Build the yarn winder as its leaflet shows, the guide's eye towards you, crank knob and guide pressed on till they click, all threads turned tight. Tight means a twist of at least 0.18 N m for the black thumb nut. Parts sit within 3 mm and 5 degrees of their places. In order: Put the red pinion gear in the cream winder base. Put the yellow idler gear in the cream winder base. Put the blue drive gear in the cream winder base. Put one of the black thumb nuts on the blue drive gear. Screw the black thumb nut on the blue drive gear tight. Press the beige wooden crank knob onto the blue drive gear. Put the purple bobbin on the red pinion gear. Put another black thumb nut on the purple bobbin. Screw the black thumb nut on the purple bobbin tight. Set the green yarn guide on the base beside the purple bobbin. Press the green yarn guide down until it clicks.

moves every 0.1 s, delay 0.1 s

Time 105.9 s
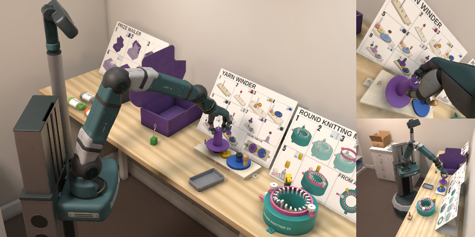C532 R543797712500600500587500549032t515523625i521571626m504569625e448711655

Rt500496500i500504500m500505500
hold
Ri500499500
hold
R499493500
R499479500
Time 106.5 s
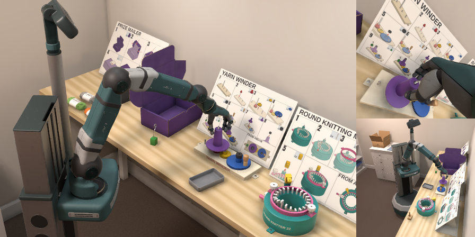C532 R543797712500600500587500549043t515518625i521576626m504576626e448711655

R500465499
R500454498
R500447497499499500500
R499445496499499499500
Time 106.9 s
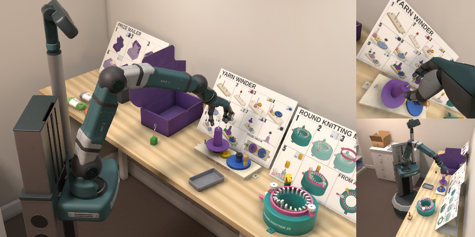C532 R543783712501600500587500549043t515518625i521576626m504576626e444709653

R499446494499498498500
R499447492498498498500
R498449487497497497500
R497452480495495495500
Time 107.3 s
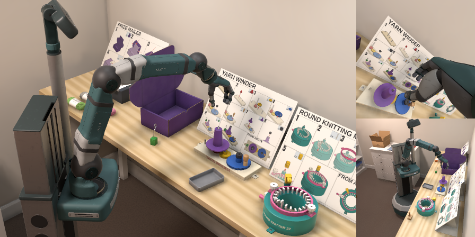C532 R542762710503600498586498551043t515518625i521576626m504576626e440707650

R495457472493493493500
R494466464491492492500
R494473458489491491500
R493476456488491490500
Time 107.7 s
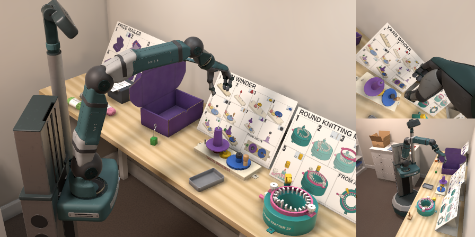C532 R540741697514599489580495560043t515518625i521576626m504576626e433705646

R493477455488491490500
R493478455487492490500
R494481456487492490500
R495486459487494492500
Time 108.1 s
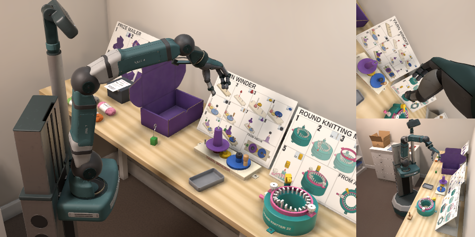C532 R538730678531592475570495571043t515518625i521576626m504576626e422704640

R496496467490496494500
R498507478493497496500
R499510488
R500506495
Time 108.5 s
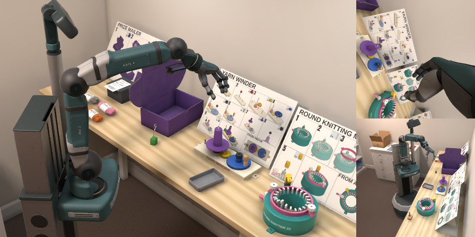C532 R536728665543584465564499577043t515518625i521576626m504576626e415704637

R500502498500500500500
hold
hold
hold
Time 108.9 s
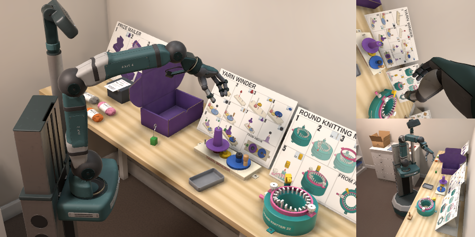C532 R536730663543583464564500577043t515518625i521576626m504576626e414704637

R501500499500500500500 B500500501
R501500498 B500500503
R501500496500501500500 B500500508
R501500495 B500500513
R501500493500501500500 B500500516
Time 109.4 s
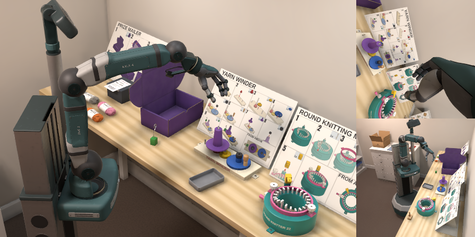C532 R536730664543583465564500577043t515518625i521576626m504576626e414704637

R501500491500502500500 B500500518
R502499489500503500500 B500500519
R503499487500503500500 B500500518
R503500487500503500500 B500500515
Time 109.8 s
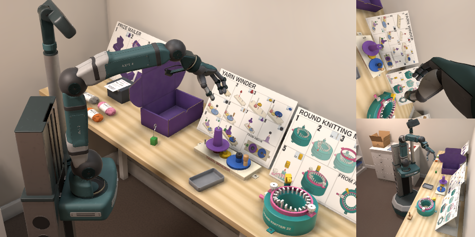C532 R536729667544583465562500578043t515518625i521576626m504576626e414704638

R503500487500503500500 B500500511
R502500488499502500500 B500500506
R502500489499502500500
R502500490500502500500
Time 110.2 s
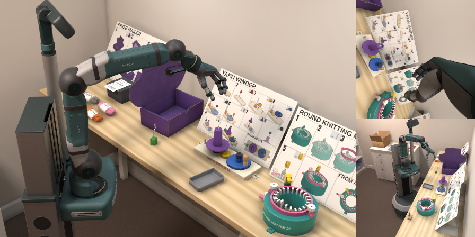C532 R536730666544583465563501578043t515518625i521576626m504576626e414704639

R501500493500502500500
R501500496
hold
R500500499
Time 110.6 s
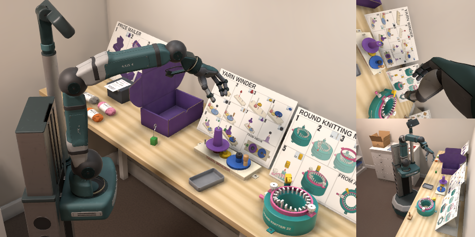C532 R536730664543583464564500577043t515518625i521576626m504576626e414704639

hold
hold
hold
R502500486500503500500t500503500i500497500m500499500
R505500471500507500500t501509499i500494499m500497499
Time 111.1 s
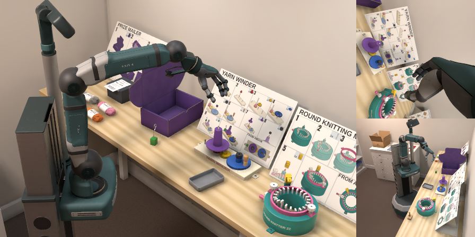C532 R536730663543583463565501576043t515518625i521576626m504576626e414704639

R506500458500510500500t500505499i500496499m500498499
R506500450500512500500t500500499i501500500m500498500
R503500445500513500500t500497500i500502500
R501499443500513500500
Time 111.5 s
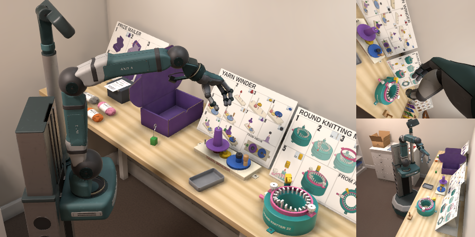C532 R539730644536583457576500565036t515522624i521572625m504574625e413704639

R498499443499513500500
R496500443499513500500
R493500442499513500500
R491500443499513500500
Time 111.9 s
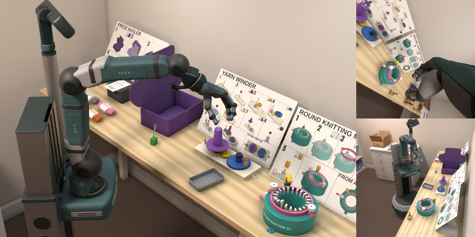C532 R537730621527583451587500549037t515521624i521573625m504573625e414704640

R488500443500514500500
R485500443500514500500
R483500444499513500500
R481500445499513500500
